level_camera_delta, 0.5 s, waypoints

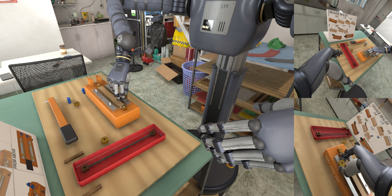R -106 346 561, 0 100 0, -31 0 -95, 19, tips 14 29 124, 24 63 125, 7 64 125, -10 43 56, -22 42 51. L 147 186 213, -19 57 80, 92 -18 34, 96, tips 15 12 123, 21 -106 124, 4 -106 125, -13 -107 122, -28 -104 102. Base. Camera 441, -2 54 84, 100 3 0

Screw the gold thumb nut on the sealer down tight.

R501499500500587501485t503513496i499495499m499492497r500499500l500500500 L500500500 B500500500
